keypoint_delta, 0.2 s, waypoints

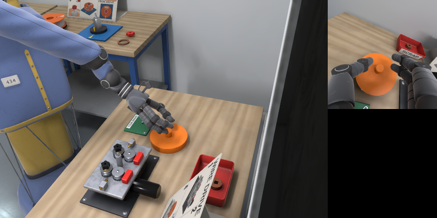R -28 722 848, 76 58 -30, -18 -26 -95, 48, tips 0 -36 177, 15 34 178, -15 34 178. Base. Camera 809, -4 61 79, 100 6 0

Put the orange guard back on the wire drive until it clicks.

R501524500500498500500499500t500500500i500500500m500500500 B500500500
